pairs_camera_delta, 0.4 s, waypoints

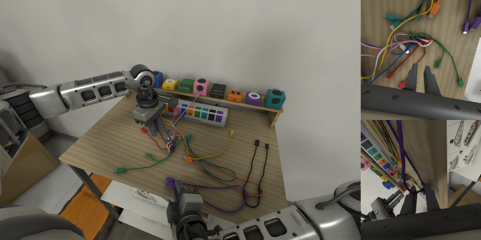R -9 208 484, -23 -26 94, -27 94 19, 19. L -90 40 579, 8 77 63, -48 59 -65, 15. Base. Head 25 42. Camera 504, 0 -74 -67

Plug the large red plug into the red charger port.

R: position x=+3 y=+1 z=-18 rotation rx=-0.1 ry=+0.0 rz=+0.0 | L: position x=+0 y=+0 z=+0 | base forward=+0 left=+0 turn_left=+0.0
